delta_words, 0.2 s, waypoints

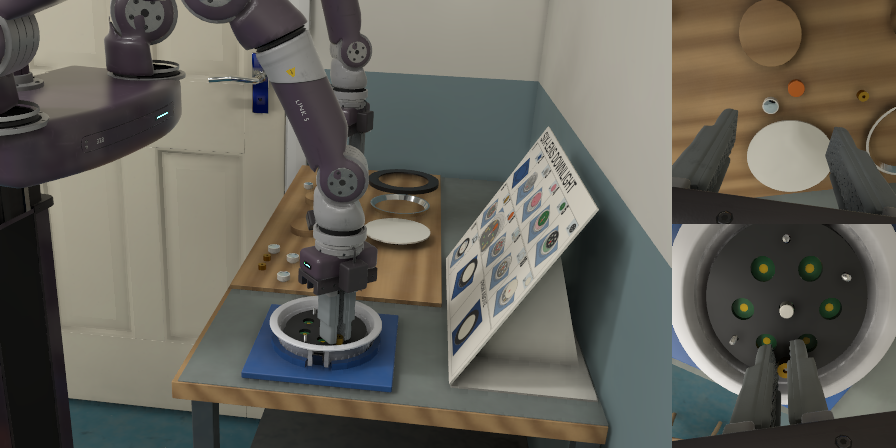R 17 503 903, -1 100 0, 84 1 55, 13. L 34 413 1372, 0 100 -1, 45 1 89, 72. Base. Camera 553, 1 36 93, 100 -4 0

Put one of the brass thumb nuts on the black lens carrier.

R right 4 down 1 away 2 cw 26 close 6 L right 0 tipaway 0 B500500500
